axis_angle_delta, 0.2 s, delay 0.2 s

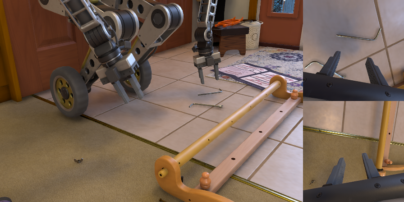R 326 -214 199, 29 31 -91, 84 36 40, 40. L 231 356 86, 11 15 -98, 57 80 18, 60. Camera 962 -801 535, -64 67 -38, 73 68 -3

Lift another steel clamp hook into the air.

right position: 1.9 3.8 2.6; rotation: 0.91 0.06 -0.42 5.9
left position: 0.7 -0.9 0.5; rotation: 0.06 0.15 -0.99 17.6
